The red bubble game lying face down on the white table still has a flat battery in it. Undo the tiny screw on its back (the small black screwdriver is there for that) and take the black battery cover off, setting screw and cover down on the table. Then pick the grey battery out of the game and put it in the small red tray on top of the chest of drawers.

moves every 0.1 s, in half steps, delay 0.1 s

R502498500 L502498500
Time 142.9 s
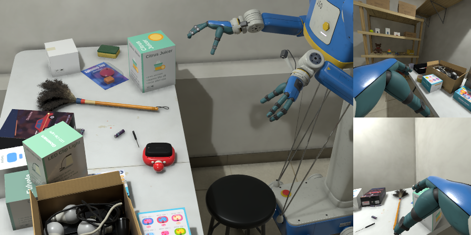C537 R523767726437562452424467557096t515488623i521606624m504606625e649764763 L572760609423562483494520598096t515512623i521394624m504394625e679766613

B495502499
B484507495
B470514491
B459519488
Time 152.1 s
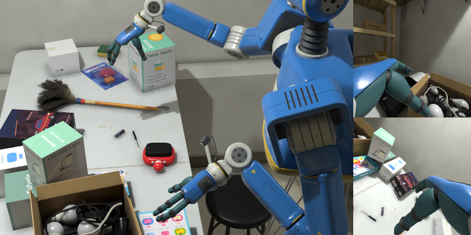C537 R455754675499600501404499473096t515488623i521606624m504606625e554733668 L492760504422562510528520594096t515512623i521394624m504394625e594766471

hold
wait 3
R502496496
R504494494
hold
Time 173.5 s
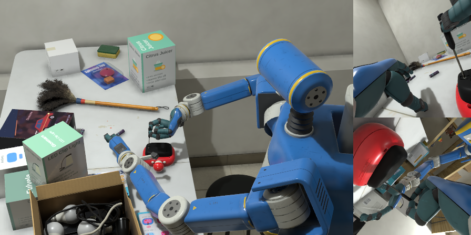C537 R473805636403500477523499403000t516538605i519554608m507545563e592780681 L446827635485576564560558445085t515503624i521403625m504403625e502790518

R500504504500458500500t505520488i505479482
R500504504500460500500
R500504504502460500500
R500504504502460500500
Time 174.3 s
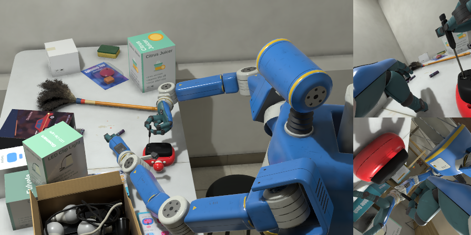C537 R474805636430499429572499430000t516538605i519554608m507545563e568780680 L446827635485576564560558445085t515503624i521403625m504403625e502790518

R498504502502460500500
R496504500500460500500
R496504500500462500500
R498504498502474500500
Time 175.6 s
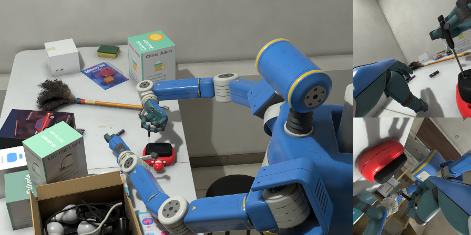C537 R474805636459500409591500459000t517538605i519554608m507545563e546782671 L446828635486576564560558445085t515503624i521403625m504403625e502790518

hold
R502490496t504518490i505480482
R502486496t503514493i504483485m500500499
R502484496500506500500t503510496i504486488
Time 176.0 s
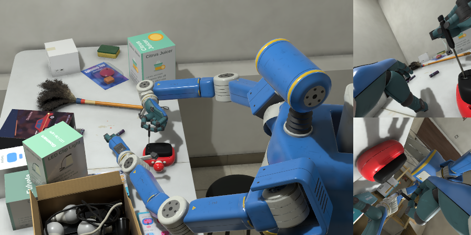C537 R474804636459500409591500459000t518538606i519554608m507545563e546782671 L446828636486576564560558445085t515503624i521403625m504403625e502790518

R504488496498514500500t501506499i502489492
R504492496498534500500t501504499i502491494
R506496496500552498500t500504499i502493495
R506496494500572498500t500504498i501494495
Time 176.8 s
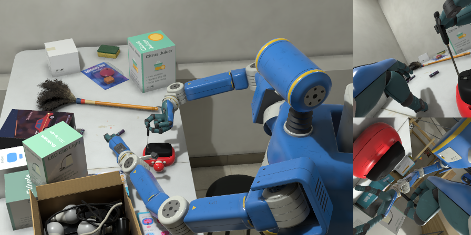C537 R472802636411500454546498411000t519536607i519554607m507545562e581776682 L446828636486576564560558445085t515503624i521403625m504403625e502790518

R500498490500596498500m500499502
R500498492498594498500
R500496494500590498500t499503499m500499502
R498494496500580498500i500497498
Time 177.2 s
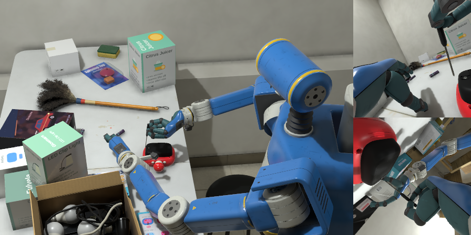C537 R471803637402502518482497402000t519535607i519554608m507545564e601789675 L446828635485576564560558445085t515503624i521403625m504403625e502790517

R498494496500560498500
R498496496498538500500t500503499
R500496498500520500500m500500501
R502498498500510500500
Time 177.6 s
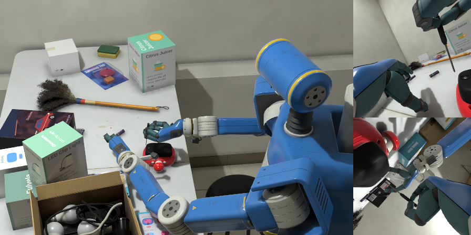C537 R472802638419503558442498419000t518535607i519554608m507544565e601815655 L446828635486576564560558445085t515503624i521403625m504403625e502790518

hold
hold
hold
hold
hold
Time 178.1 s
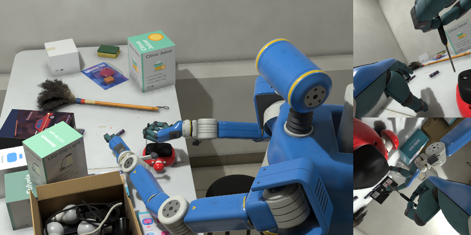C537 R472802638421503562438498421000t518535607i519554608m507544566e600817652 L446828635486576564560558445085t515503624i521403625m504403625e502790518

R508500496
R514502495
R514504493
R512506494
R508506496
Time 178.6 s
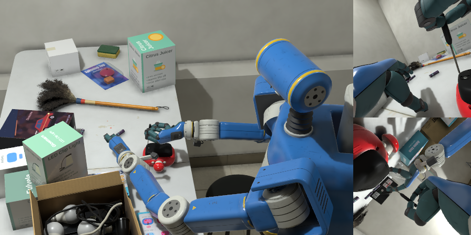C537 R473803637421503562438498421000t518535607i519554608m507544566e603818651 L446828635486576564560558445085t515503624i521403625m504403625e502790518

R504506498
hold
hold
hold
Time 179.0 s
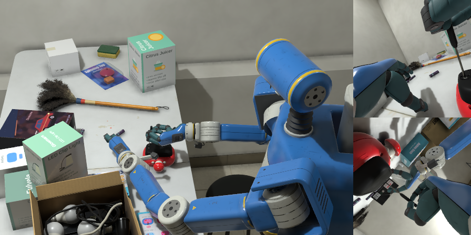C537 R474805637421503562438498421000t518535607i519554608m507544566e604818650 L446828635486576564560558445085t515503624i521403625m504403625e502790518

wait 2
R502500498t500506497i501493495m500500501
R502504498t501511495i502489493
Rt501515492i503486490m500500499
R500502498500498500500t502514493m500501498
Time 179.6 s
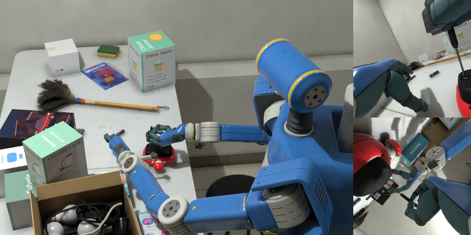C537 R474805637421503562438498421000t517536606i519554608m507544566e604818649 L446828635485576564560558445085t515503624i521403625m504403625e502790518

R500502502500484500500
R502502504500470500500m500501498
R504502506500462498500
R504502506500460498500
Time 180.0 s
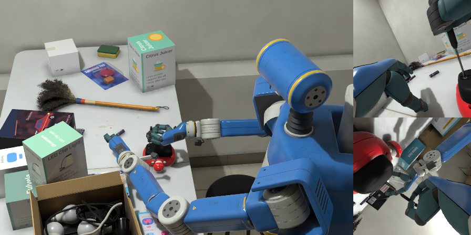C537 R474805637414502551449498414000t517537606i519554608m507545564e606813656 L446828635485576564560558445085t515503624i521403625m504403625e502790518

R502502506500460500500
R502502504500460500500
R502502504500460498500
R502502504500460498500
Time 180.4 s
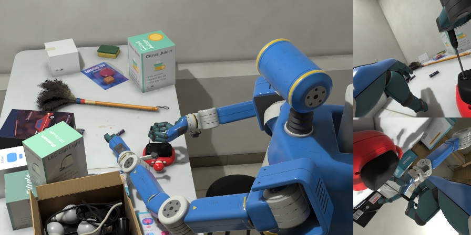C537 R474805637403503525475498403000t517537606i519554608m507545563e605796671 L446828635485576564560558445085t515503624i521403625m504403625e502790518

R500502506500460500500
R500502506500460500500
R500502506500460500500
R500502506500460498500
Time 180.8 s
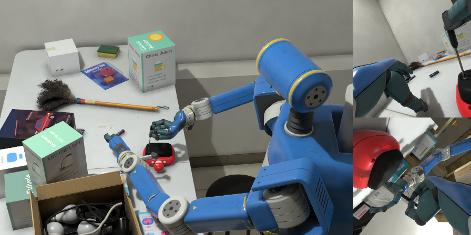C537 R474805637400503497503498400000t517537606i519554608m507545563e599782679 L446828635485576564560558445085t515503624i521403625m504403625e502790518

R500502506500460498500
R500502504500458500500
R498502504500458500500
R498502504500460500500
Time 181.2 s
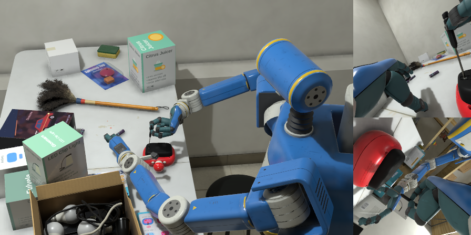C537 R474805637405502470530497405000t517537606i519554608m507545563e590775682 L446828635485576564560558445085t515503624i521403625m504403625e502790518

R498502504502460498500
R500502504502460498500
R498502504502460498500
R498502502500458500500
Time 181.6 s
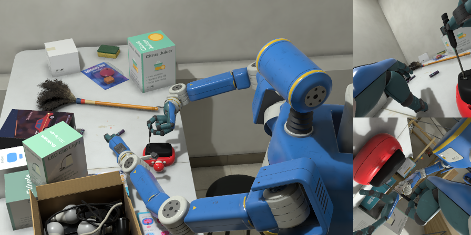C537 R474805637417503445555498416000t517537606i519554608m507545563e579776682 L446828635485576564560558445085t515503624i521403625m504403625e502790518

R496502502500458500500
R496502502500460500500
R496502500500460498500
R498502500500460498500
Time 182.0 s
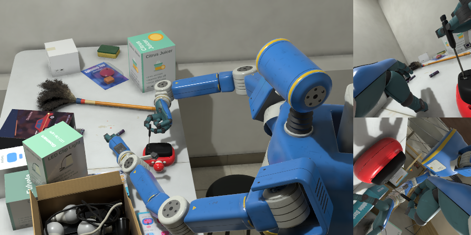C537 R474805637435503424576498435000t517537606i519554608m507545563e565779679 L446828635485576564560558445085t515503624i521403625m504403625e502790518

R496502500500460500500
R496502500500462500500t503512495i503485489m500500499
R498502498502474500500
R500502496
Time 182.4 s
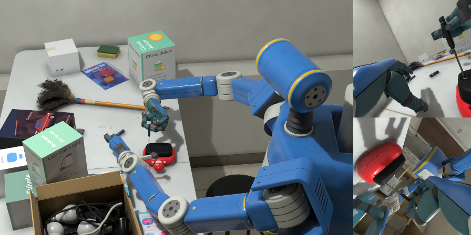C537 R474805637457502410590498457000t517537606i519554608m507545563e549781673 L446828635485576564560558445085t515503624i521403625m504403625e502790518

hold
hold
hold
R500500498
R502496498
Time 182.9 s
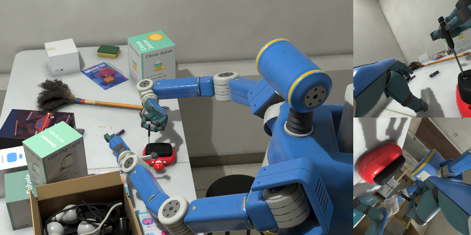C537 R474805637459503409591498459000t517537606i519554608m507545562e546781671 L446828635485576564560558445085t515503624i521403625m504403625e502790518

R502494498
hold
hold
R502490496t503511495i503487489
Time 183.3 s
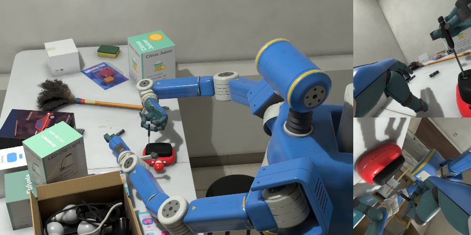C537 R474805637459503409591498459000t517537606i519553608m507545562e546781672 L446828636486576564560558445085t515503624i521403625m504403625e502790518

R502484496t502508497i502489492
R502484498500506500500t502506498i502491493
R504488496500514500500t501504498i501493494
R506492496500532500500t501504499i501494495
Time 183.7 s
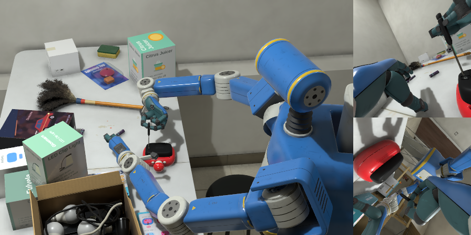C537 R474803637457503410590498457000t518537607i519553608m507545562e547780673 L446828635486576564560558445085t515503624i521403625m504403625e502790518

R508496494500552498500t500504499i501495496
R508496492500574498500t500503499
R508494490502586498500i501496497e647456542
R506494488502592498500m500500501e639448529
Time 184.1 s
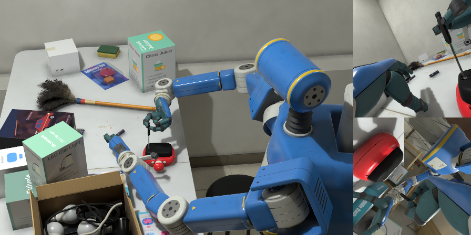C537 R473803637425504434566497425000t518536607i519554608m507545562e566778680 L446828636486576564560558445085t515503624i521403625m504403625e502790518

R505496486502596498500e628470511
R503498486502594498500m500499502e612514492
R502498488502594496500i500496498e599568472
R502498490502592496500t500503499
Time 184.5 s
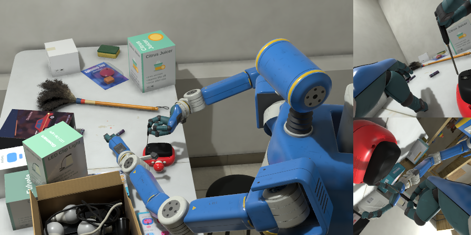C537 R472803636401506492508498400000t518536607i519554608m507545564e592772683 L446828635485576564560558445085t515503624i521403625m504403625e502790517

R500498492504590498500m500500501
R500496492504580498500
R498494492502562498500
R500494494500542500500m500500501
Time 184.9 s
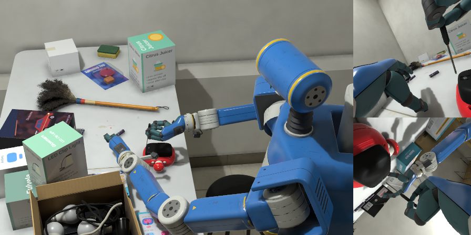C537 R473803637413508548451500413000t518536607i519554608m507544565e602801668 L446828635486576564560558445085t515503624i521403625m504403625e502790518

R500496498500524500500
R502498498500512500500
hold
hold
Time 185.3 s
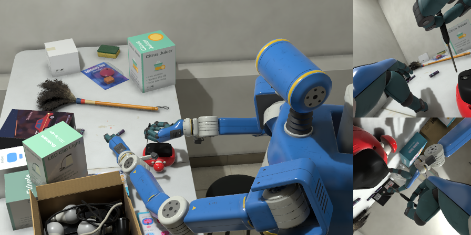C537 R473803638422508562438501421000t518536607i519554608m507544566e600814657 L446828635486576564560558445085t515503624i521403625m504403625e502790518

hold
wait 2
R506500498
R510504496
R512506496
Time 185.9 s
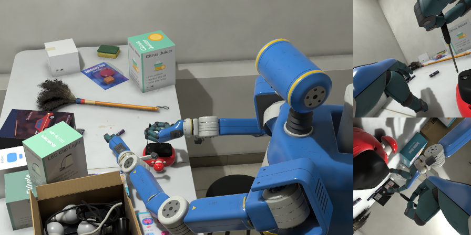C537 R473803638421508561438501421000t518536607i519554608m507544566e600814656 L446828635486576564560558445085t515503624i521403625m504403625e502790518

R508506496
R504504498
R502504498
hold
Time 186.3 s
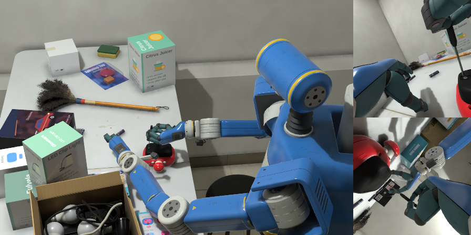C537 R474805637421508561438500421000t518536607i519554608m507544566e602815655 L446828635486576564560558445085t515503624i521403625m504403625e502790518

hold
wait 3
R502500498t500506497i502493495m500500501
R502504498t500511494i502489492
Rt501514492i503486490m500500499
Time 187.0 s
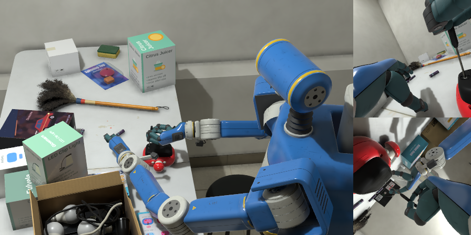C537 R475805637421508561438500421000t518536607i520554608m507544566e603815655 L446828635486576564560558445085t515503624i521403625m504403625e502790518

R502504498500498500500m500501498
R502502502500484500500m500500497
R502502504500470498500m500500498
R504500506500462498500i503485489
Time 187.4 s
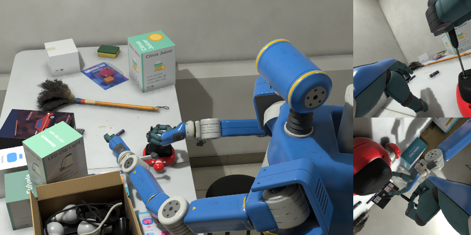C537 R475806637417508556444500417000t517537606i519554608m507545564e604813656 L446828635486576564560558445085t515503624i521403625m504403625e502790518

R504500506500460500500
R502500506500460500500
R502502504500460500500
R502502504500460498500
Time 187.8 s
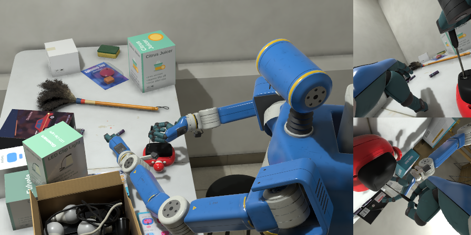C537 R474806637405508531469500405000t517537606i519554608m507544563e605795671 L446828635485576564560558445085t515503624i521403625m504403625e502790518

R502502506500460498500
R500502506500460500500
R500502506500460500500
R500502506502460500500
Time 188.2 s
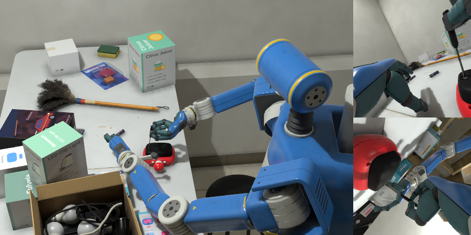C537 R474806637400507504496500400000t517537606i519554608m507544563e600779680 L446828635485576564560558445085t515503624i521403625m504403625e502790518

R500502506502460498500
R500502506500460498500
R500502506500460500500
R500502506500460500500
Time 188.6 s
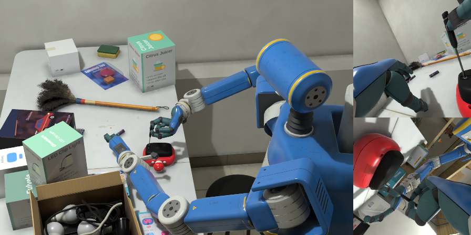C537 R474806637403508477524500403000t517537606i519554608m507544563e591770683 L446828635485576564560558445085t515503624i521403625m504403625e502790518

R498502504502460500500
R498502504502460498500
R498502504500458498500
R498502504500458498500
